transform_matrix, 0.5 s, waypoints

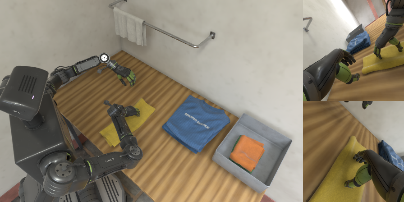R 448 158 827, 1 2 -100, 94 34 2, 82, tips 15 -2 124, 21 95 125, 4 95 125, -13 95 122, -28 94 107. L 523 316 956, 20 -29 -94, -54 77 -35, 40, tips 14 -19 124, 21 -74 125, 4 -74 125, -13 -75 121, -28 -77 109. Base. Camera 199 -600 1924, 31 57 -76, 88 -48 0
right matrix: -0.343 0.939 0.013 0.448 0.939 0.343 0.017 0.158 0.011 0.018 -1.000 0.827; gripper: 0.082; thumb: 0.015 -0.002 0.124; index: 0.021 0.095 0.125; middle: 0.004 0.095 0.125; ring: -0.013 0.095 0.122; little: -0.028 0.094 0.107
left matrix: -0.820 -0.537 0.199 0.523 -0.573 0.766 -0.293 0.316 0.005 -0.354 -0.935 0.956; gripper: 0.040; thumb: 0.014 -0.019 0.124; index: 0.021 -0.074 0.125; middle: 0.004 -0.074 0.125; ring: -0.013 -0.075 0.121; little: -0.028 -0.077 0.109
base: 0.000 0.000 0.000

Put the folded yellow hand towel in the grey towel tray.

right matrix: -0.344 0.939 0.013 0.447 0.939 0.344 0.017 0.159 0.011 0.018 -1.000 0.820; thumb: 0.015 -0.001 0.124; index: 0.021 0.096 0.125; little: -0.028 0.096 0.106
left matrix: -0.820 -0.537 0.199 0.523 -0.573 0.766 -0.292 0.316 0.005 -0.354 -0.935 0.956; thumb: 0.015 -0.019 0.124; index: 0.021 -0.075 0.125; middle: 0.004 -0.075 0.125
